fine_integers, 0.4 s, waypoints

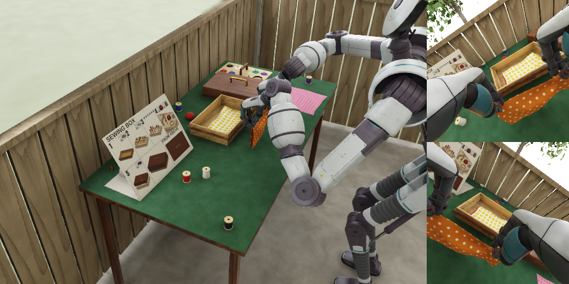R 652 -39 150, -1 3 -100, 100 -1 -1, 0, tips 21 42 153, 31 60 154, 6 57 153. L 649 149 158, 0 -4 -100, -100 1 0, 0, tips 20 -51 153, 31 -62 154, 6 -61 154. Base. Camera 118 1625 1158, 36 -73 -58, -89 -45 1
65248,-3868,14998,-22106,-21983,-254,0,2103,4236,15274,3146,5988,15409,557,5714,15321,64946,14887,15767,21922,-22088,473,0,2025,-5140,15320,3054,-6152,15448,568,-6137,15406,0,0,0

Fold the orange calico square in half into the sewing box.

66662,-9126,14787,-22101,-21967,-249,0,2306,6128,14637,2905,4688,14839,617,5333,15113,66390,9510,15539,21917,-22102,494,0,2407,-7344,14450,2888,-4731,14837,639,-5539,15099,0,-3,1
